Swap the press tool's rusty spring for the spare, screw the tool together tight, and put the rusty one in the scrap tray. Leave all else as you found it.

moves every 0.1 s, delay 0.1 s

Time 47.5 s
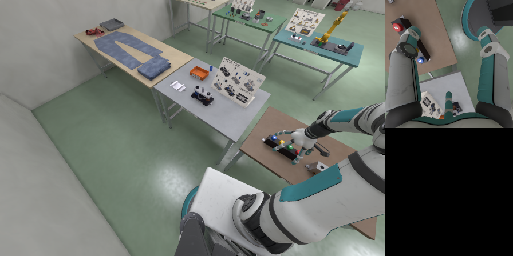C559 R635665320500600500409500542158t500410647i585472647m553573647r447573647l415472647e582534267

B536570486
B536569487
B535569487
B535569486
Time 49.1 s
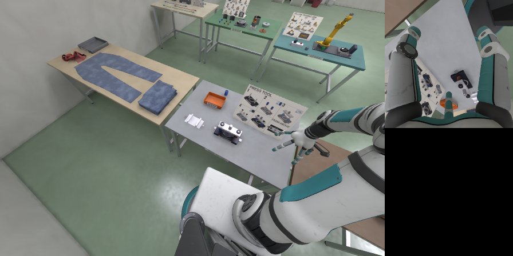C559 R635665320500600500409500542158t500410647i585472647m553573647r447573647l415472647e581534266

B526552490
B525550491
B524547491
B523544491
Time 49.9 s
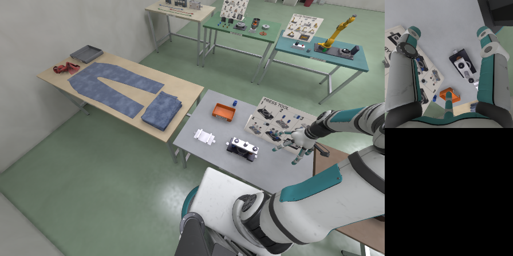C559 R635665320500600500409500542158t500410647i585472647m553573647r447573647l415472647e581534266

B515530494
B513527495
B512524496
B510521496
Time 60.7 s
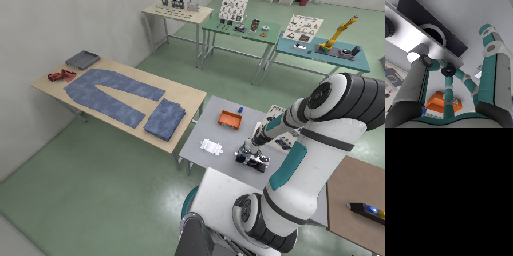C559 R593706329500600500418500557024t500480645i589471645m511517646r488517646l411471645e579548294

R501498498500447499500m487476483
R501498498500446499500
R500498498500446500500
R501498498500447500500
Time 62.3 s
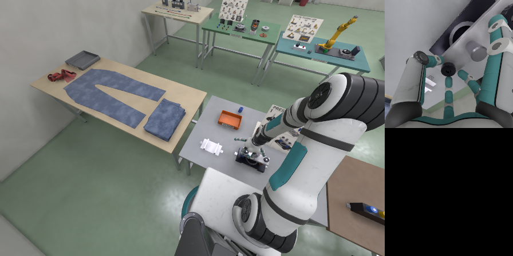C559 R593706329500600500443500418043t500470647i604466636m517524646r483524646l396466636e579548294

R500498499500503500500i506498495l494498495
R500496499500516500500
R500494498501530500500
R500494498501542500500i501500499
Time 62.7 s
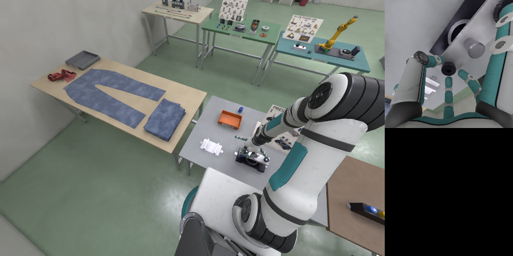C559 R593705329500600500431500428043t500470647i612464630m517524647r482524646l388464630e578548294

R500495499500549500500l499500499
R500497499500552500500
R501498499500552500500
R501499499500552500500
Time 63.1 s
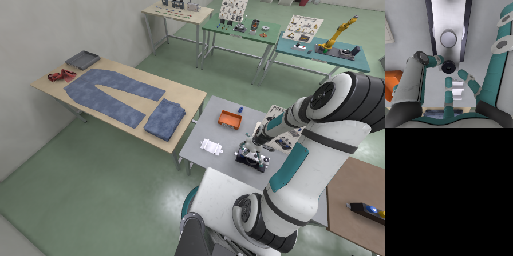C559 R593703329500600500400500491043t500470647i613464629m517524647r482524646l387464629e578547293

R500499499500553500500
R500500499500553500500
R500500499500552500500
R500499499500552500500
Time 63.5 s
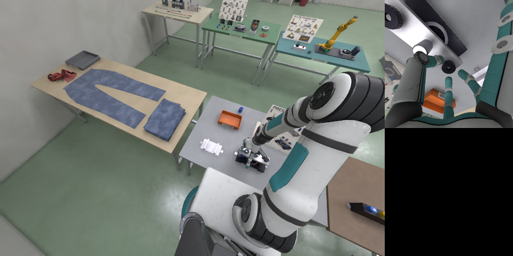C559 R593704329500600500423500563043t500470647i613464629m517524647r482524646l387464629e578547293

R500499498500553500500
R501499498500554500500
R501499499500555500500
R500499499500555500500
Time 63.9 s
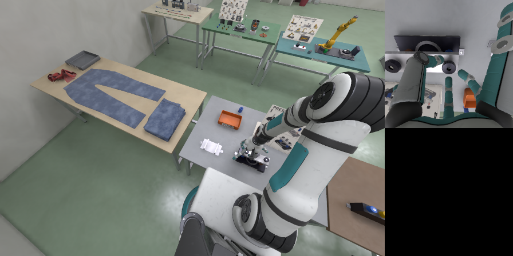C559 R593703329500600499490501600043t500470647i613464629m517524647r482524646l387464629e578547293

R500500499500555500500
R500500499501554500500
R501499499501554500500
R501499498500554500500
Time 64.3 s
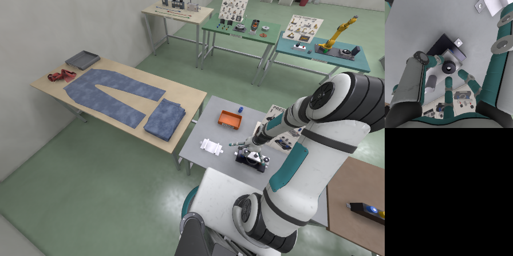C559 R593704329500600500565500576043t500470647i613464629m517524647r482524646l387464629e578547293

R500499498500553500500
R500499499500552500500
R500499499500552500500
R500500499500552500500
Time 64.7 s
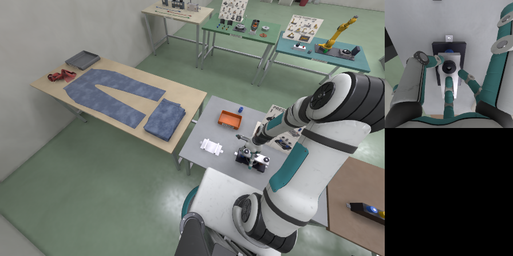C559 R593703329500600500600500508043t500470647i613464629m517524647r483523646l387464629e578547293

R500500499500552500500
R501500499501552500500t500501500
R501501499501553500500t500504498i499500501m498497498r502498499l501500501
R500502498500553500500t500502500i500499500m499498500r501500501l500499500
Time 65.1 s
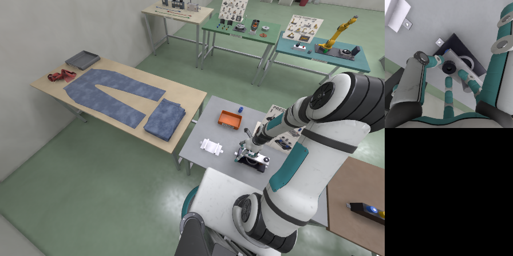C559 R593704329500600500577500436042t500471647i613464629m517524647r483523646l387464629e578547293

R500503498500552500500t500503499i499500501m498498499r501499499l501500501
R500503499500551500500t500506498i495502505m497496498r503496498l505502505
R500503499500547500500t500510495i494502505m495493496r505492496l506502505
R500502499500540500500t500510495i494502505m494492496r506492496l506502505
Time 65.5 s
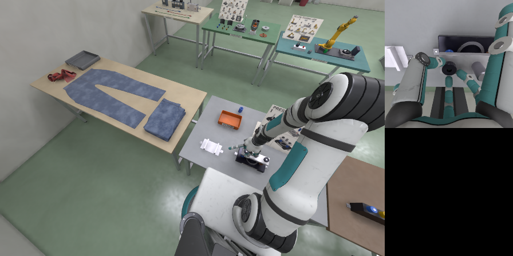C559 R593705329500600500512500401033t500476645i611464631m514520645r485521645l389464631e578548294

R500501498500525500500t500495502i504499497m503504502r498503502l497499497
Rt500496502i505498495m501503501r497503502
Rt500502500i501500499m498499500r500500501l499500499
R501499499500500500500t500509496i494502505m495493497r504494497l506502505
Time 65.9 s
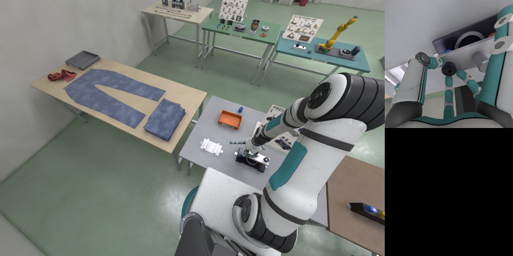C559 R593706329500600500482500402034t500475645i611464631m515521645r485520645l389464631e579548294

Rt500510495i494502505m495492496r505493496l506502505
Rt500509496i494502505m496494497r504494497l506502505
Ri494502504l506502505
Ri494502504l506502504
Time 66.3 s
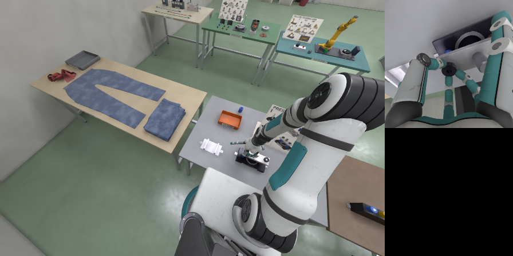C559 R593706329500600500482500402027t500479644i604466636m513518644r488517644l396466636e579548294

Ri494502504m496494497l506502504
Ri493502504l505502503
Ri493502504l506502504
Ri493502504l506502503
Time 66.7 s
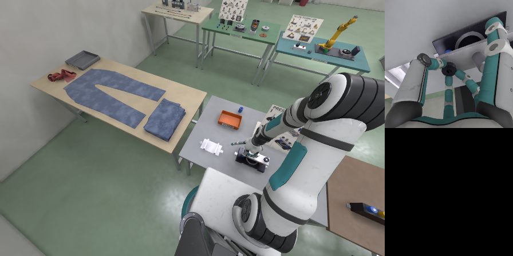C559 R593706329500600500482500402027t500479644i596469641m513518644r488517644l402469641e579548294

R500499499500499500500
R500499499500488500500t500509496i495502502m496493497
R500499499500474500500l503501501
R500499499500461500500
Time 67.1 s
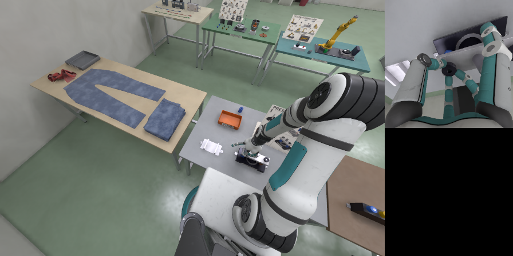C559 R593706329500600500494500400027t500479644i590471645m512518645r488517644l408470644e578548294

R501499499500452500500
R501499499500448500500
R500499499501448500500
R500499499501448501500
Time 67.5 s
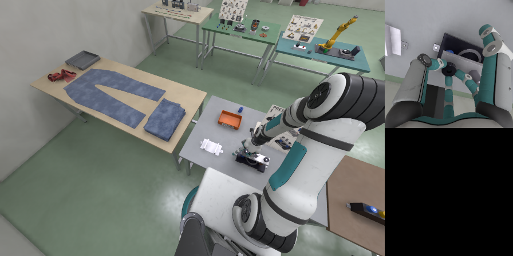C559 R593706329500600500559500420027t500479644i589471645m512518645r487517644l410471645e578548295

R500499499500448501500
R500499499500448500500
R500499499500447500500m497491496r505495497
R500499499500446500500
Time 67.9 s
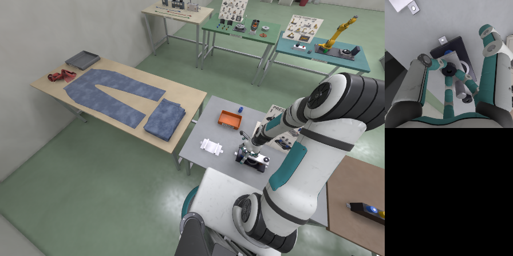C559 R593706329500600500599500483027t500479644i589471645m512519645r487517644l410471645e578548294

R500499499500445500500
R500499499500445500500
R500499499500445501500
R500499499500445501500
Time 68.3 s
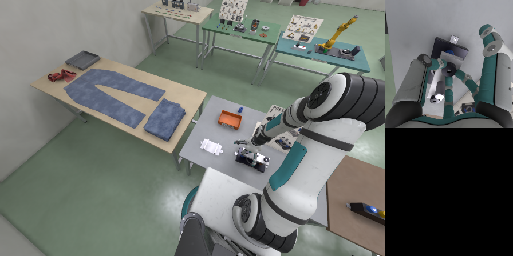C559 R593706329500600500580500559027t500479644i589471645m512518645r487517644l410471645e578548294

R500499499500446500500
R499499499500446500500
R499499499500445500500
R499499499500445500500
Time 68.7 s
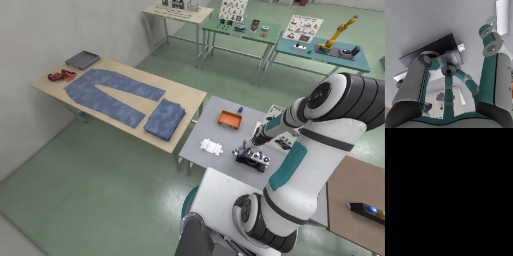C559 R593706329500600500513500599027t500479645i589471645m512518645r487517644l410471645e578548294

R499499499500445500500
R500499499500445500500
R500499498500445500500
R499499498500446500500
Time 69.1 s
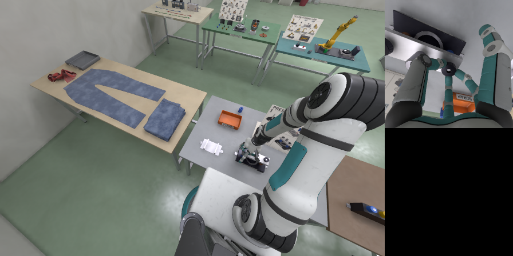C559 R593706329500600500437500578027t500479645i589471645m512518645r487517644l410471645e578548294

R499499498500447500500
R500499498500448500500
R500499498500448500500
R500499498500448500500
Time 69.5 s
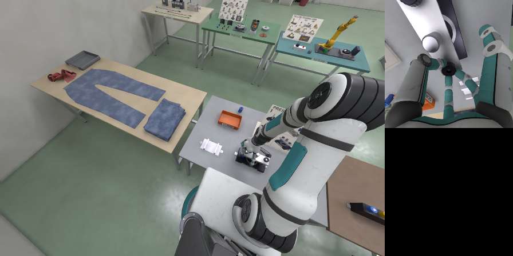C559 R593706329500600500401500512026t500479645i589471645m512518645r487517644l410471645e578548294

R500499498500448500500
R500499498500448500500t500508496m498493497r504497498
R500499498500453500500t500503499m499497499r502499500
R500499498500460500500t500499500m500501500r499500500
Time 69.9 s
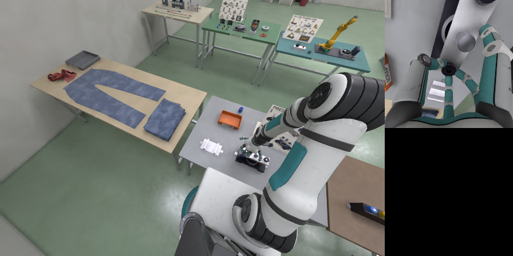C559 R593706329500600500420501440027t500479645i589471645m513517645r488517644l410471645e578548294

R500499499500475500500r499500500
R500500499500490500500m501501500r499501500
hold
R501499499t500499500i504499498r500501500l496499498
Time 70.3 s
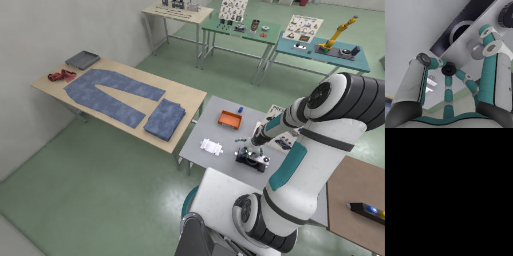C559 R593706329500600500442500419030t500477645i589471645m513519645r486518645l410471645e578548294

R501499499500501500500
R500498499500512500500i504499498
R500498499500527500500l498499499
R501497498500540500500
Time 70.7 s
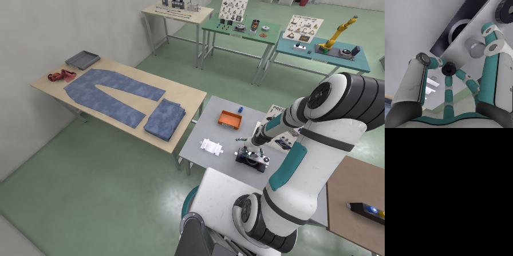C559 R593705329501600500432500426031t500476645i592470643m513519645r486518645l407470643e578548294

R501497498500547500500i509497495m501501501r499502501l491497495
R500497499500551500500t500499501i512496493l489496493
R500498499500552500500i511496493m501502501r499502501l489496493
R501499499501552500500t500498501i510496493m501502501r499502501l491497493
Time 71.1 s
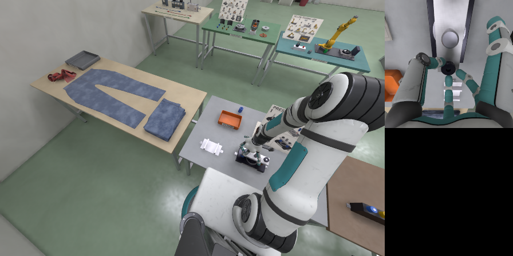C559 R593705329500600499401500487033t500475646i601467638m514520646r486520645l398467638e578547294

R501499499501553500500m501501500r499502501l493498494
R500499499500554500500i506498495m501501500l494498495
R500499499500555500500i504499496
R500500499500555500500
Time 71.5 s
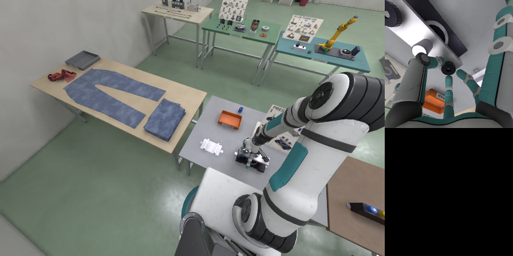C559 R593704329500600500421500561037t500473647i610464632m515521646r485521646l389464630e578547293

R500500499500555500500l499500499
R501499499500554500500
R501499499500554500500i501500500
R501499499500554500500
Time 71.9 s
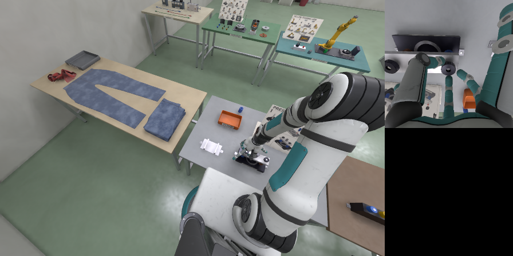C559 R593705329500600500489500599037t500473647i612464629m515522646r485521646l389464631e578547294

R500499498500555500500l498499498
R500499498500555500500
R500499499501554500500
R501499499501554500500l499500499
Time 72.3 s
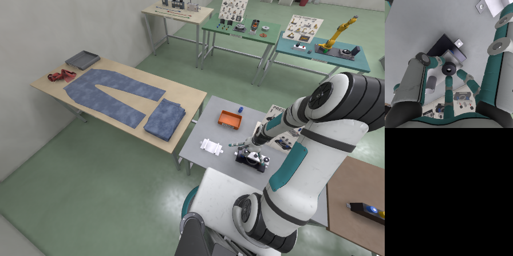C559 R593705329500600499564500577037t500473647i613464629m515522646r485521646l388463630e578547294

R501499499500555500500
R500500499500555500500
R500500499500554500500
R500499498500553500500l498499498
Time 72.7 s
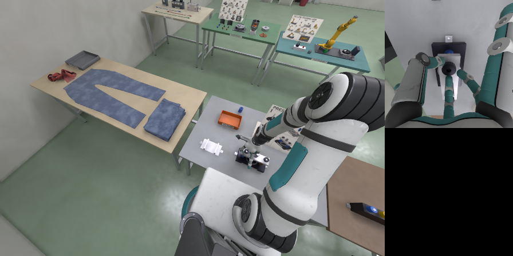C559 R593705329500600500600500507037t500473647i613464629m515522646r485521646l389464631e578548294

R501499498500553500500
R500499499500552500500
R500499499501552500500l499500499
R500499499501552500500
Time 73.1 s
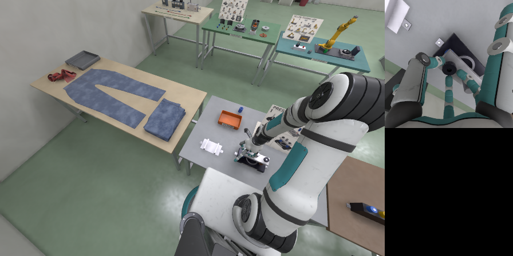C559 R593705329500600500576500435037t500473647i613464629m515522646r485521646l387463629e578548294

R501500498500552500500
R501501498499551500500t500502500m500499500r500499500
R500502499500546500500t500505500m498497500r502496500
R500502499500539500500t500505500
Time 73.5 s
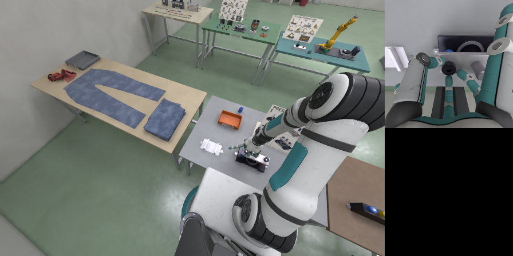C559 R593705329500600500511500401036t500474647i613464629m515521646r485521646l388464630e578548294

R500501499500523500500t500505500m498496500r503496500
R500500499500509500500t500501500m499498500r501499500
R500499498t500505497i499500501m498497498r502497498l500500499
Rt500509495i496501503m495494496r504494496l502500502
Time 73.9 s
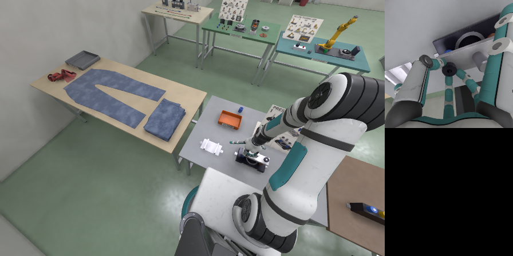C559 R593706329500600500482500402029t500478647i613464629m514519647r487518647l389464631e578548294

R501499498500498500500t500513493i493502506m493492495r506492495l505501505
R501499499500486500500l506502505
R500499499500472500500i494502505m494492496l507502505
R500499498500459500500i494502505l505502504
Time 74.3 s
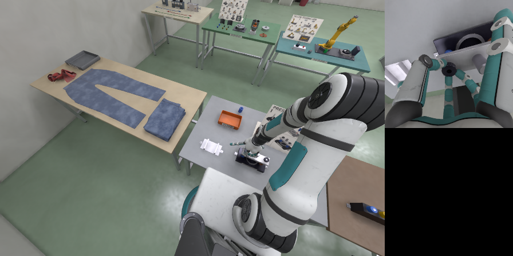C559 R593706329500600500495500400027t500479646i607465635m512518646r487517646l395466637e579548294

R500499498500452500500i494502505m495491495l503501502
R500499499500449500500i494502504r506492496
R501498499501448500500i497501502
R501498499501447500500l502501501
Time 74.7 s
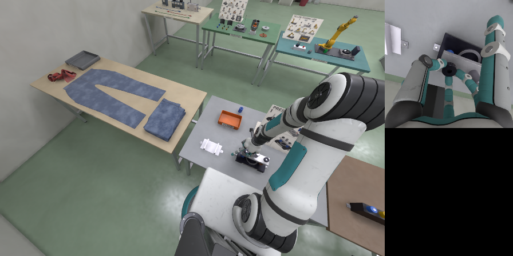C559 R593706329500600500561500421027t500480646i599468640m513518646r487517646l401468640e578548294

R500499499500448500500i498501501r506492495l503501502
R500499499500448500500
R500499499500447501500i497501502l503501502
R500499499500446501500i497501502
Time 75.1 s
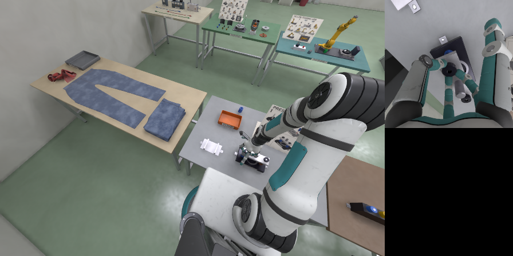C559 R593706329500600500599500486027t500480646i597469642m512519646r487517646l403469642e578548294

R500499499500445500500
R500499499500445500500
R500498499500445500500
R500499499500446500500
